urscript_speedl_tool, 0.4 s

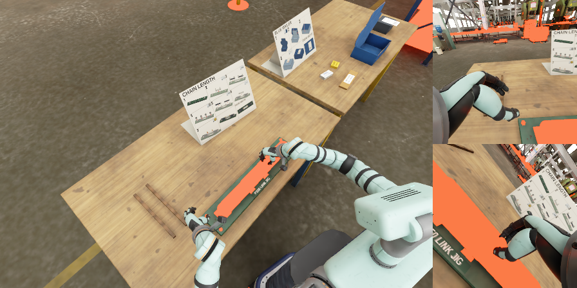R 232 972 604, 0 100 0, -79 0 61, 17, tips 13 23 104, 17 54 105, 3 52 105. L -57 866 316, 26 76 59, 92 0 -40, 41, tips 12 -12 105, 18 -66 106, 4 -66 106. Base. Camera 1916, 0 81 59, 100 0 0

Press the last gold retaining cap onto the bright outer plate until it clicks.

speedl(in_tool([-0.002, 0.000, -0.009, 0.00, 0.00, 0.00]), a=5) # right
rq_move(247) # right
set_thumb([0.001, 0.008, -0.005]) # right
set_index([0.001, -0.010, -0.004]) # right
set_middle([0.000, -0.002, 0.000]) # right
speedl(in_tool([0.000, -0.001, 0.001, 0.00, 0.00, 0.00]), a=5) # left
rq_move(124) # left
set_thumb([0.000, 0.000, 0.000]) # left
set_index([0.000, 0.000, 0.000]) # left
set_middle([0.000, 0.000, 0.000]) # left
set_base([0.000, 0.000, 0.000])
